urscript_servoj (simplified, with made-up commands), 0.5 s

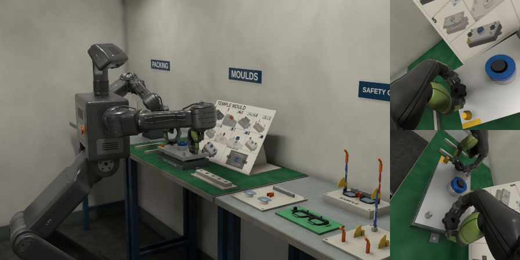R joints 98 40 -98 108 109 -50 -25, 418 -37 83, 1 1 -100, 6 100 1, 31, tips 14 21 124, 24 67 125, 6 65 124, -9 41 57, -22 42 51. L joints 112 47 -109 139 62 -86 108, 386 158 88, -1 -1 -100, -97 -23 1, 31, tips 16 -23 124, 24 -69 126, 6 -69 125, -10 -42 56, -22 -42 51. Torso joints 310. Base. Camera -385 -1927 600, 38 90 -20, 92 -39 -1
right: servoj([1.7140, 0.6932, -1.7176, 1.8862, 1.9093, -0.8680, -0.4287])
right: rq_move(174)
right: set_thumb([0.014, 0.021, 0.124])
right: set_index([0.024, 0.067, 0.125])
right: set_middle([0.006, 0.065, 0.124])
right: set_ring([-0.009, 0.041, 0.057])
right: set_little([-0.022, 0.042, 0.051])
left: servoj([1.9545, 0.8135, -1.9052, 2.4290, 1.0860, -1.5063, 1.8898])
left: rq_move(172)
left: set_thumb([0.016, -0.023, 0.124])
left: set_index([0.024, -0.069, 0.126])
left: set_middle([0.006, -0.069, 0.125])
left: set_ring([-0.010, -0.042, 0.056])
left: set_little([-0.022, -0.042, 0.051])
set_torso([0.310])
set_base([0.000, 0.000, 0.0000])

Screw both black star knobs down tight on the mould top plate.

right: servoj([1.8326, 0.6853, -1.8378, 2.1427, 1.2009, -0.8805, 0.8563])
right: rq_move(213)
right: set_thumb([0.016, 0.038, 0.120])
right: set_index([0.023, 0.058, 0.123])
right: set_middle([0.005, 0.060, 0.122])
right: set_ring([-0.010, 0.042, 0.056])
right: set_little([-0.021, 0.042, 0.051])
left: servoj([1.9888, 1.0826, -1.9713, 2.3937, 1.1606, -0.9852, 0.9895])
left: rq_move(211)
left: set_thumb([0.017, -0.040, 0.120])
left: set_index([0.022, -0.059, 0.123])
left: set_middle([0.006, -0.062, 0.123])
left: set_ring([-0.010, -0.043, 0.056])
left: set_little([-0.021, -0.042, 0.051])
set_base([0.000, 0.000, -0.0002])
